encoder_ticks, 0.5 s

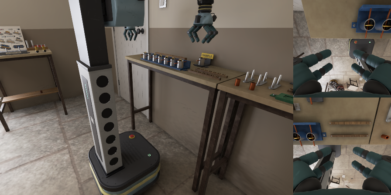R joints 105 73 -108 131 -89 84 -33, 364 -252 983, -1 1 -100, 0 -100 -1, 44, tips 19 -30 114, 19 30 114, -19 30 114, -19 -30 114. L joints 95 102 -103 136 -96 85 -56, 309 364 961, 0 -1 -100, 0 -100 1, 44, tips 19 30 114, 19 -30 114, -19 -30 114, -19 30 114. Torso joints 728. Base. Camera -316 -757 1063, 51 74 -43, 82 -57 -1
3240,2881,815,3533,1034,3003,1671,44,19,-30,114,19,30,114,-19,30,114,-19,-30,114,3134,3210,881,3591,959,3019,1407,44,19,30,114,19,-30,114,-19,-30,114,-19,30,114,728,0,0,2048

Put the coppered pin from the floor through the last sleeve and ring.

3240,2881,815,3534,1034,3003,1672,44,19,-30,114,19,30,114,-19,31,114,-19,-31,114,3133,3216,881,3590,956,3022,1401,44,19,30,114,19,-31,115,-19,-31,114,-19,31,114,728,0,0,2048
